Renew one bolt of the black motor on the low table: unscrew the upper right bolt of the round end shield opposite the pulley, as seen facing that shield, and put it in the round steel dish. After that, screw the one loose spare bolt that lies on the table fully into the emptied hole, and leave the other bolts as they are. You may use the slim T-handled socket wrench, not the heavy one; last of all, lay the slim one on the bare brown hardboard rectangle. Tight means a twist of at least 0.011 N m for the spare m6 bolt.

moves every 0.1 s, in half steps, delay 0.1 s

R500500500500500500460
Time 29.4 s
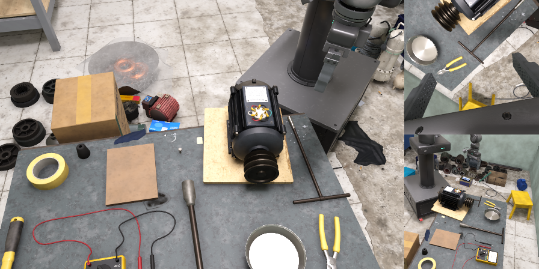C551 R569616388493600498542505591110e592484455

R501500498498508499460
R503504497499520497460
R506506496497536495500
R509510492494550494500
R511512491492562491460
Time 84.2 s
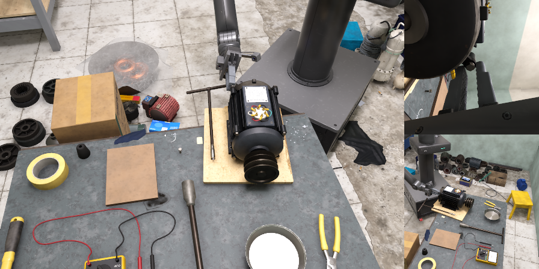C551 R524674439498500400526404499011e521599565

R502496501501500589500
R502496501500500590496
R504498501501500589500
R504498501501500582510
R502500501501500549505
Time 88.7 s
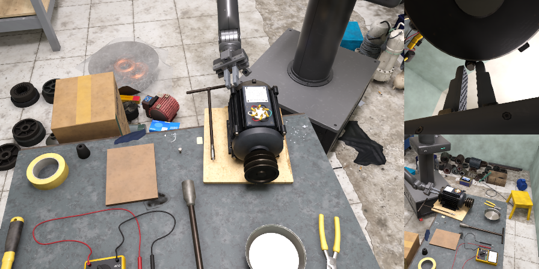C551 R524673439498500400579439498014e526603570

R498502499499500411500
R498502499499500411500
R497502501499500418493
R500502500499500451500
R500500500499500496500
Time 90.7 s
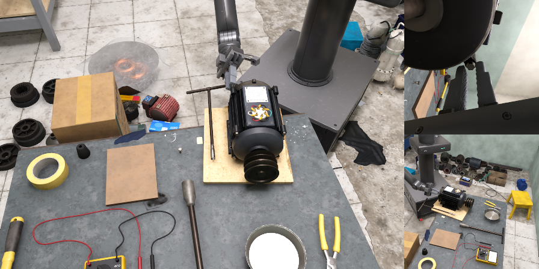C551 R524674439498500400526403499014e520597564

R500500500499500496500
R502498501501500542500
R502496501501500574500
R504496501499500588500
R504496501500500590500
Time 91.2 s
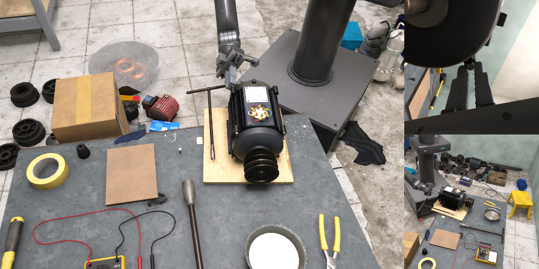C551 R524673439498499400561421499010e523600567

R504498501502500589500
R504498501501500582510
R502500501501500549504
R499502502501500504500
R497502501501500458500
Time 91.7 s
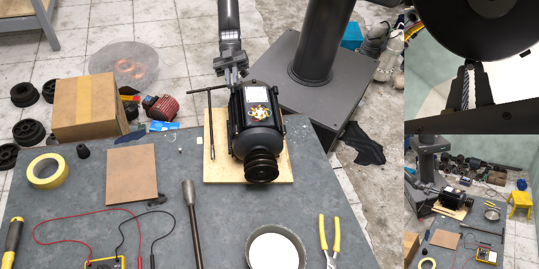C551 R525673439498500400592462498014e528605572

R498500499499500426500
R498500499499500413500
R496502501499500411500
R498504499499500411500
R498504499500500416500
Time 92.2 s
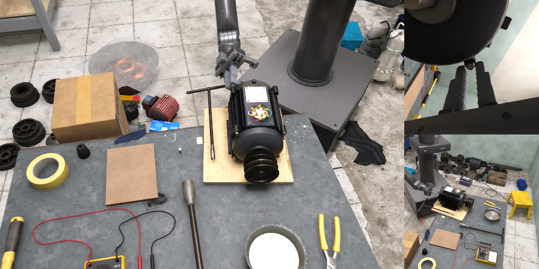C551 R524674439498500400540408500014e521598565

R498502499500500448500
hold
hold
R500498500500500500500
hold
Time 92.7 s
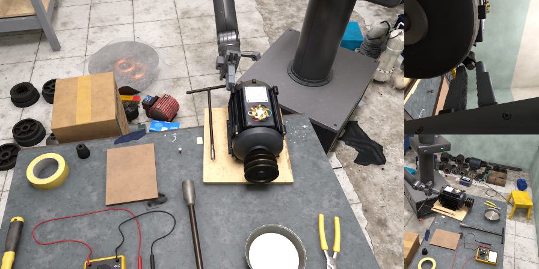C551 R524674439498500400517402500014e520597563

R500500500500500500493
R503500499499500502500
hold
R500498500501500504500
R500498500500500513500
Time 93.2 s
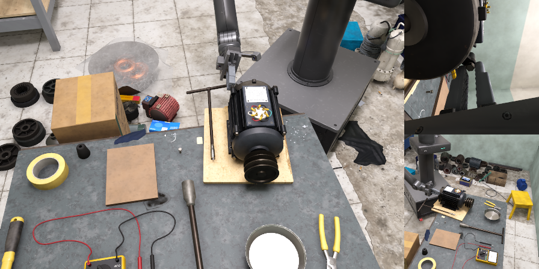C551 R524674439498500400519402500011e520597563

R500496500501500542500
R502494501499500573500
R502494501499500586497
R502496501501500589504
R504496501501500589500e525522527
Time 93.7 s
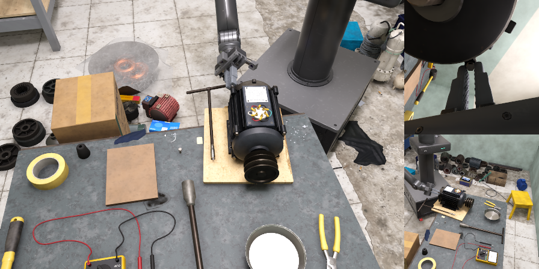C551 R524673439498500400573432498010e525602569

R504496501501500582500
R502498501499500548500
R500500500499500504500
R498502499499500458500
R498502499501500427500
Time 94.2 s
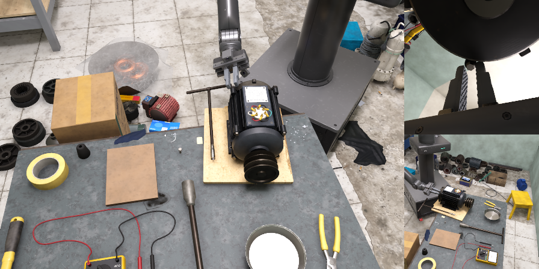C551 R525673439498500400587451498014e527604571

R498502499501500414500
R497502501499500411493
R497502501498500411500
R498504499499500418500
R499502497501500452500
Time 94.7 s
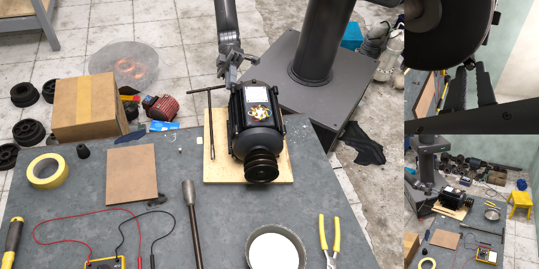C551 R524674439498500400526403500011e520597563

R500498500499500496500
R502496501499500542500
R502496501499500573500
R502494501501500587497
R504496501500500590505
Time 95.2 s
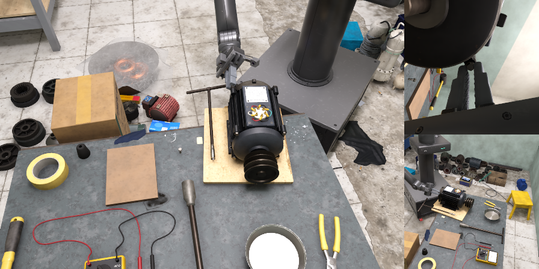C551 R524673439498500400560420499009e523600567

R504496501500500590500
R504496501501500582500
R502498501500500546500
R500500500499500504500
R498500499500500460500
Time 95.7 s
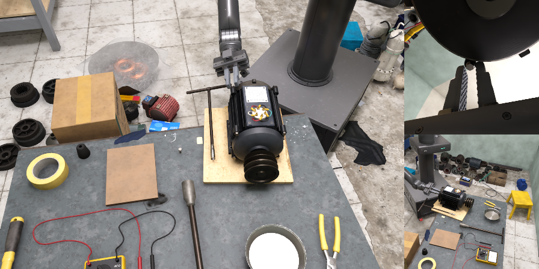C551 R525673439498500400592461498014e528605572

R496500501501500427500e470470469
R498502499499500411500
R498504499500500410493
R498504499499500411500
R498502499499500418500
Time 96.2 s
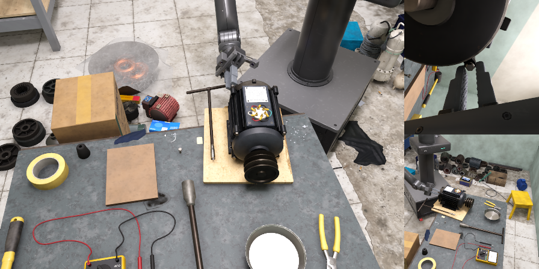C551 R524674439498500400539408499012e521598564

R498500499498500453500
R500498500499500496500
R500496500499500542500
R502494501499500573497
R502494501501500587500
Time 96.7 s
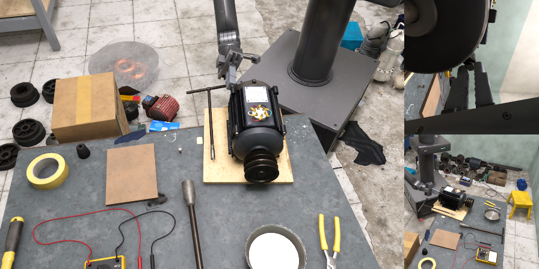C551 R524674439498500400547411499010e521598565

R502494501500500590504
R504496501498500590500
R504496501499500582500
R502498501500500546500
R500500500501500504500
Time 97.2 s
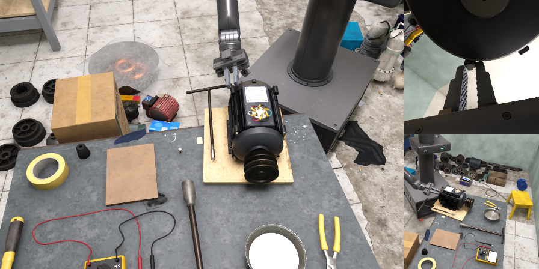C551 R525673439498500400593463499014e528604572

R498500499500500460500
R498502499499500426500
R497502501499500411500
R497502501500500410500
R496502499499500411500
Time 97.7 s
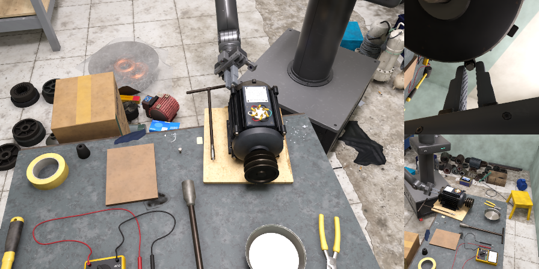C551 R524673439498500400554416499014e522599566

R498504499499500418500
R500502500500500448500
hold
hold
hold
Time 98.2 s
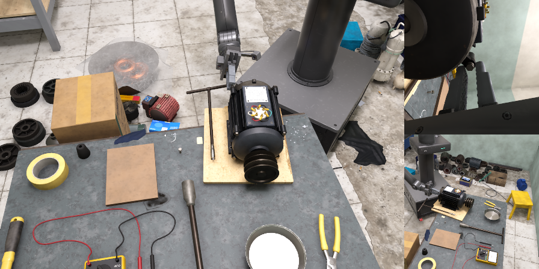C551 R524674439498500400517401500014e519596562

R498500499501500503493
R498500499501500504500
R500500500500500506500
R500500500500500513500
R500498500499500542500
R502496501499500573500e515514520
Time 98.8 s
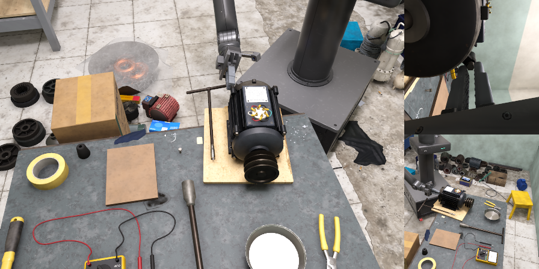C551 R524674439498500400526404499010e520597564

R502496501501500587500
R502496501501500589505
R504498501501500589500
R504498501501500582500
R502500501501500549500
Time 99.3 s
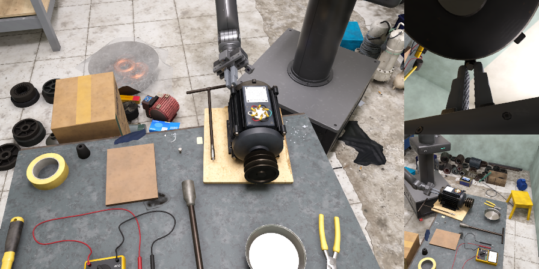C551 R525673439498500400588452498010e527603571

R500500500501500504500
R498500499499500458500
R498500499499500426500
R496502501499500413500
R498502499499500411493
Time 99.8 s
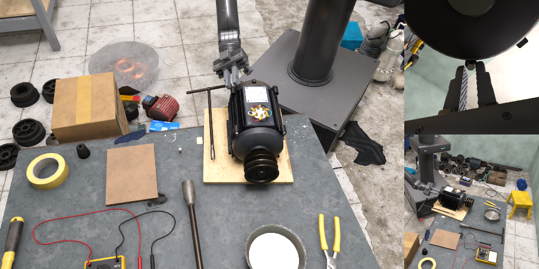C551 R524673439498500400574432499014e523600567

R498502499499500411500
R498502499499500418500
R498502499501500452500
R500500500501500496500
R502498501500500540500
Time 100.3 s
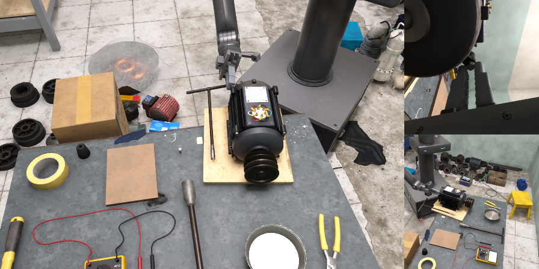C551 R524674439498500400521402499010e519596562

R502496501499500573500
R502496501501500589497
R502496501500500590505
R504498501501500589500e524524529
R504498501501500582500e523522526
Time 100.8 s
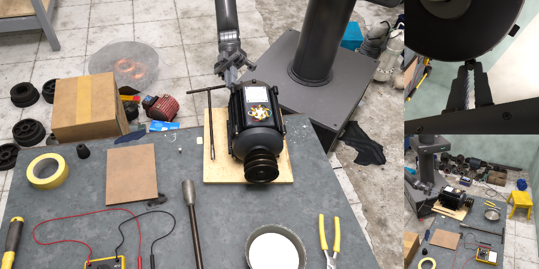C551 R524673439498500400579439499009e525602569

R502498501502500547500
R500498500501500504500
R498500499498500460500
R496502501499502426500
R496502501499502411500
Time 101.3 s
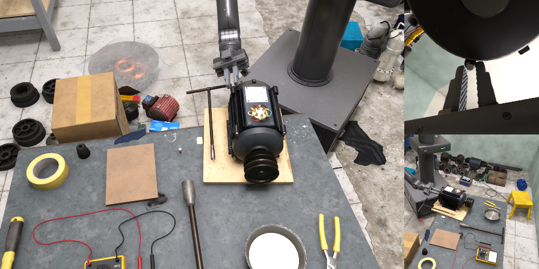C551 R525673439498500400584446499014e524601569

R498502499499500411493
R498504499499500411500
R498504499499500418500
R500502500500500454500
R500500500499500496500
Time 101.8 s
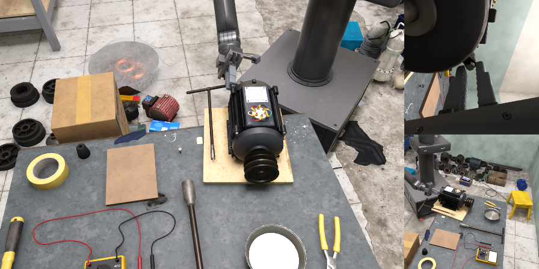C551 R524674439498500400522402499012e519596562

R502498501500500540500
R502496501501500574500
R503496499501500589497
R504496499500498590504
R504498501501500589500
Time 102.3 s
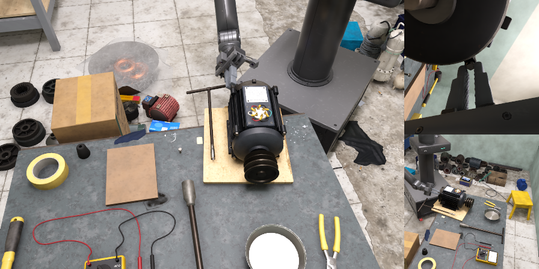C551 R524673439498500400568426499010e523600568

R504498501501500582500
R502500501502500547500e513512513
R500500500501500504500e499498497
R498500499500500460500e484484484
R496502501501500427500e477476474
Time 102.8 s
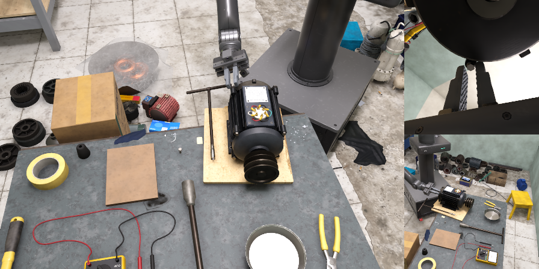C551 R525673439498500400591458498014e525602570

R496502501499502411500e475474469
R498500499499502411500e475476469
R500502500499500411500e478480470
R498504499499500418500e482482471
R498502499500500448500
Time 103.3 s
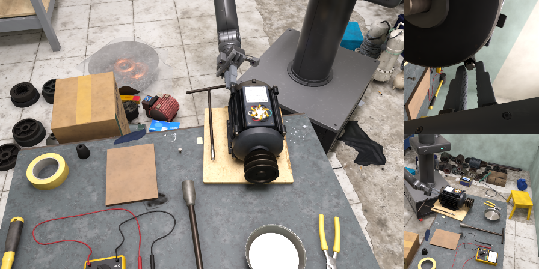C551 R524674440498500400533406499014e519596562

R501500498500500481500
R500500500
hold
R499500502499500502493
R498500499
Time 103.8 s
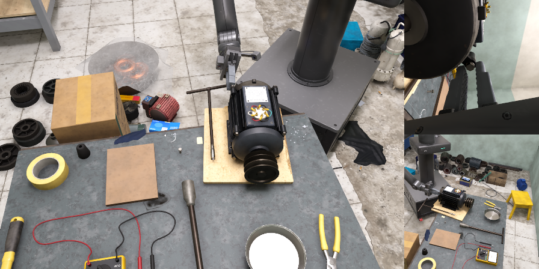C551 R524674439498500400518402499014e518595561

R498500499499500504500
R500500500498500506500
R500500500500500513500
R500498500501500542500
R502496501500500571500
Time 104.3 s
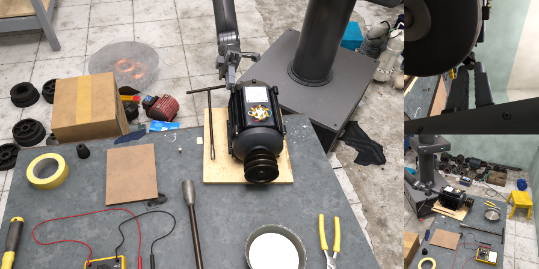C551 R524674439498500400533406500010e519596562

R502496501499500586500
R502498501501502589500
R502498501501502589500
R502500501501502582510
R502500501502500551505
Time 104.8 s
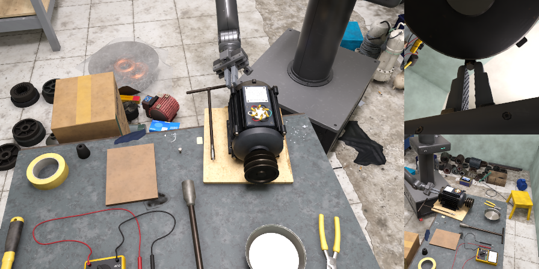C551 R525673439498499400591458499010e526603570

hold
R497502501501502498500
R498500499500502487500
R498500499499500458500
R498500499499500426500
